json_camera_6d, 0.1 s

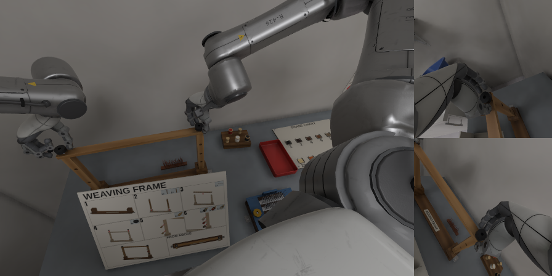R -26 -41 597, 2 66 75, -61 -59 53, 36, tips 14 24 134, 25 77 135, 7 77 135, -11 43 71. L -435 30 534, 0 66 75, 90 -32 29, 36, tips 14 -24 134, 26 -76 135, 6 -77 135, -11 -43 71. Base. Head -34 49. Camera 735, 0 -66 -75
{"right": {"position": [-0.026, -0.041, 0.597], "rotation": [-0.788, 0.472, -0.394, -0.615, -0.587, 0.527], "gripper": 0.036, "thumb": [0.014, 0.024, 0.134], "index": [0.025, 0.077, 0.135], "middle": [0.007, 0.077, 0.135], "ring": [-0.011, 0.043, 0.071]}, "left": {"position": [-0.435, 0.030, 0.534], "rotation": [-0.430, -0.683, 0.591, 0.903, -0.321, 0.285], "gripper": 0.036, "thumb": [0.014, -0.024, 0.134], "index": [0.026, -0.076, 0.135], "middle": [0.006, -0.077, 0.135], "ring": [-0.011, -0.043, 0.071]}, "base": [0.000, 0.000, 0.000], "head": [-0.596, 0.851]}

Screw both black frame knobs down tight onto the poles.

{"right": {"position": [-0.027, -0.042, 0.597], "rotation": [-0.516, 0.646, -0.562, -0.857, -0.389, 0.338], "gripper": 0.037, "thumb": [0.014, 0.024, 0.134], "index": [0.025, 0.077, 0.135], "middle": [0.007, 0.078, 0.135], "ring": [-0.011, 0.043, 0.071]}, "left": {"position": [-0.436, 0.030, 0.534], "rotation": [-0.430, -0.683, 0.591, 0.903, -0.321, 0.285], "gripper": 0.036, "thumb": [0.014, -0.024, 0.134], "index": [0.026, -0.076, 0.135], "middle": [0.006, -0.076, 0.135], "ring": [-0.011, -0.043, 0.071]}, "base": [0.000, 0.000, 0.000], "head": [-0.596, 0.851]}
